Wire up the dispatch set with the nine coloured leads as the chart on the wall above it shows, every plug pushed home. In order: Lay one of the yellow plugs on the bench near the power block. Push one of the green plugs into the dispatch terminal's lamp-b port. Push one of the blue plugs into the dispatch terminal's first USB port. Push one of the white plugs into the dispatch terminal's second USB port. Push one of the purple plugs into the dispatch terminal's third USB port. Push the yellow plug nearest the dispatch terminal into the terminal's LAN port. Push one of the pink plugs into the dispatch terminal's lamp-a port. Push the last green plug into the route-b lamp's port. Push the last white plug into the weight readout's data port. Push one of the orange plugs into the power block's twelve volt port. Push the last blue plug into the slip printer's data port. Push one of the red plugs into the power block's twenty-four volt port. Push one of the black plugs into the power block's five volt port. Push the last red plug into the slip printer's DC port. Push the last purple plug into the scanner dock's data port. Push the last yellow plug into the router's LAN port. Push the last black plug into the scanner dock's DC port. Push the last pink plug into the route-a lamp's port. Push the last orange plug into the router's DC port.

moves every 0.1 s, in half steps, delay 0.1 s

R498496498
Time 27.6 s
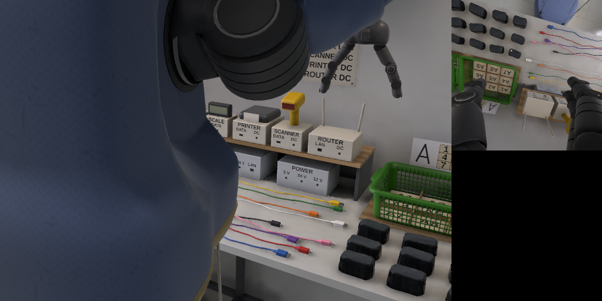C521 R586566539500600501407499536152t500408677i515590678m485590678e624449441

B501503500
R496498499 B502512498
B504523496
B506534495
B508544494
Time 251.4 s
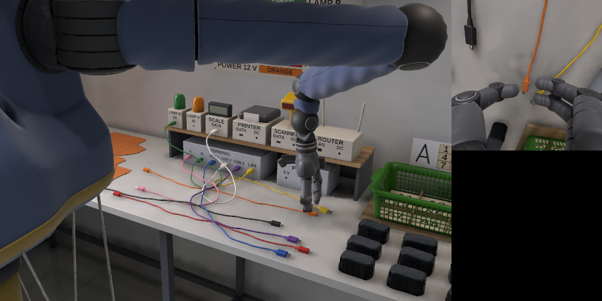C521 R564659554512599498533498594026t500475658i515523660m485523660e584526465

hold
hold
R496506498504500499500
R493516497508500497500
R495520496
R497518500
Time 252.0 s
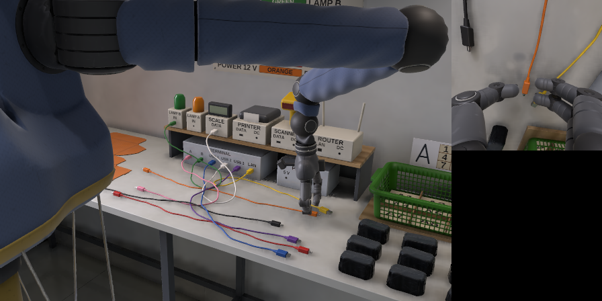C521 R563662554513599501533495594026t500475658i515523660m485523660e584528463

R497516500502500499500
R497512500
R497506500
R497502500
hold
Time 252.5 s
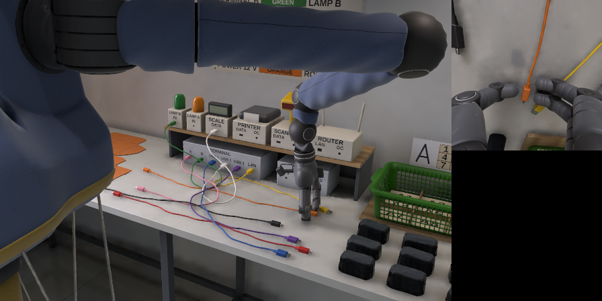C521 R563666555514599502533494594025t500475658i515523660m485523660e584530463

hold
Rt500500501
Ri500501501
hold
Rt500500501
hold
Rt500500501
hold
R499500498500498500500i500501502
R500500497500496500500
R500498497500496500500
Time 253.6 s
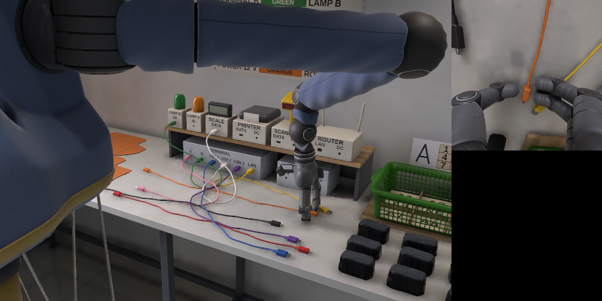C521 R563666554513599502532494594025t500476659i515523660m485523660e584530463

R500498497499496498500
hold
hold
Rt500504500i500496500m500496500
Rt500505500i500495500
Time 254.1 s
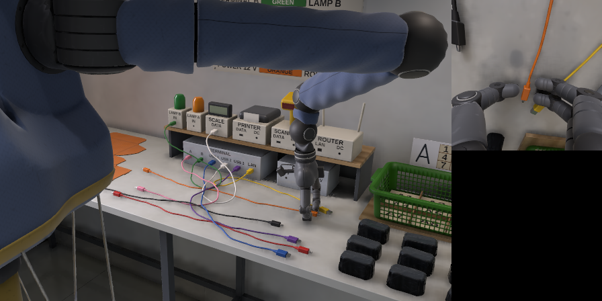C521 R563666554514599502530494595024t500476659i515523660m485522660e584530463

Ri500495500m500495501
Rt500504499i500495500m500495500
Rt500503500i500495500m500495500
Rt500503500m500495500
R499498498t500503500i500496501m500495500
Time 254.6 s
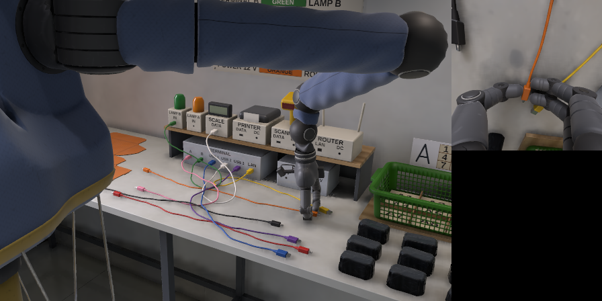C521 R564666554514599502530494595010t500483659i515515659m485515660e584530463

Rt500504500i500496501m500495500
Rt500501499i500499500m500498499
Rt500506495i500496497m500495496
Rt500512492i500490495m500489494
Rt500514492i500489495m500488494
hold
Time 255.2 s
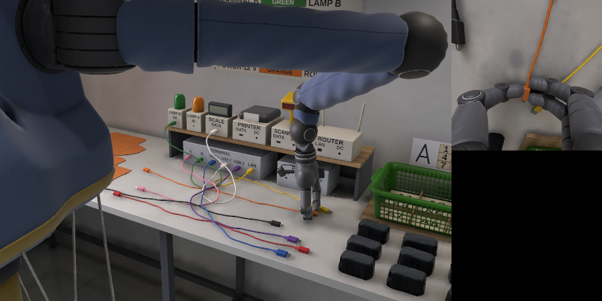C521 R564666554514599502530494595006t500484658i515512659m485512659e584530463

hold
hold
Rm500488494
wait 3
R497488500
R494474499
R491454501e503480490
